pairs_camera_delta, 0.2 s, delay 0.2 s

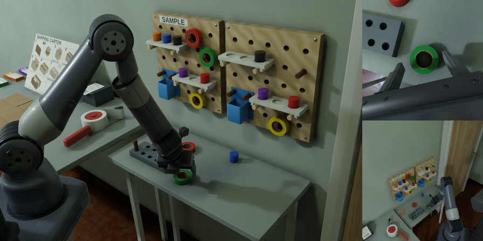R -1 171 1238, 18 50 84, 97 3 -23, 80. Camera 793, -8 -87 -48

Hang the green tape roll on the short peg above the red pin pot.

position x=+1 y=+5 z=+4
